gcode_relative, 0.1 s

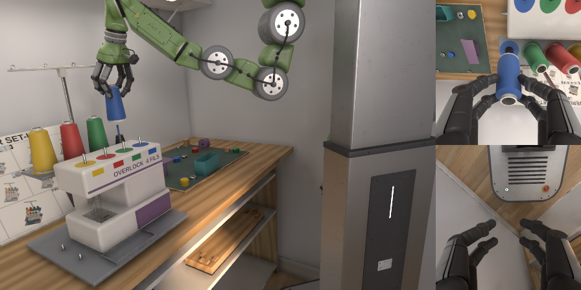R 229 -118 649, 0 0 -100, 0 100 0, 40, tips 18 -28 146, 18 28 147, -18 28 147, -18 -28 147. L 185 707 1173, 24 23 -94, -69 72 0, 29, tips 19 23 145, 18 -23 146, -18 -19 145, -18 20 145. Base. Camera -758 586 1236, 94 -20 -27, -22 -97 -7

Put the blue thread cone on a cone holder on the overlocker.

T1 G91 G1 X0.0 Y0.0 Z0.0 A0.0 B0.0 C0.0 S39.9
T2 G91 G1 X-0.3 Y-0.2 Z-4.6 A0.0 B0.0 C0.0 S14.6
